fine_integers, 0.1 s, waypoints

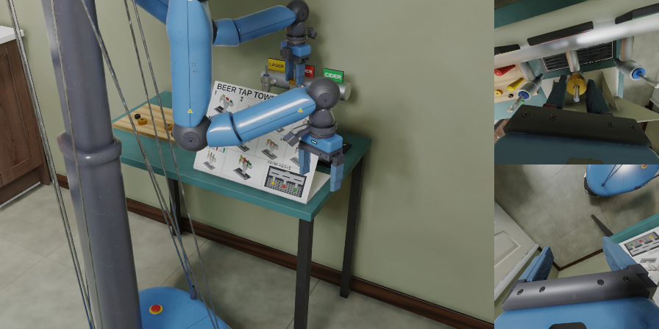R 290 -401 236, 1 -1 -100, 0 100 -1, 94. L 637 47 271, 0 0 -100, -5 -100 0, 38. Base. Camera -616 -1202 969, 55 66 -50, 76 -64 -1
28968,-40079,23601,-10,31271,-187,9400,63664,4683,27105,-31390,805,52,3797,0,0,0

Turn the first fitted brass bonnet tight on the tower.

28999,-40086,23550,20,31234,-103,9400,63640,4731,27140,-31391,713,55,4411,4,-46,0
